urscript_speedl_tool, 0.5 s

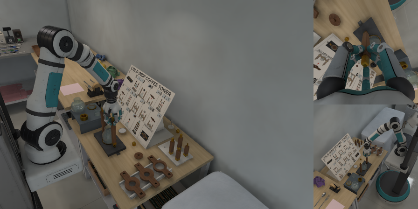R -217 787 1011, 0 100 0, -58 0 81, 17, tips 0 -18 146, 16 -5 145, 8 13 144, -8 14 144, -15 -5 145. Base. Camera 1012, 3 54 84, 100 -6 0

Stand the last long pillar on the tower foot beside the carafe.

speedl(in_tool([0.000, 0.002, 0.038, 0.01, 0.00, 0.05]), a=5)
rq_move(232)
set_thumb([0.000, 0.000, 0.000])
set_index([0.000, 0.000, 0.000])
set_middle([0.002, 0.000, 0.000])
set_ring([-0.002, 0.000, 0.000])
set_little([0.000, 0.000, 0.000])
set_base([0.000, 0.000, 0.000])
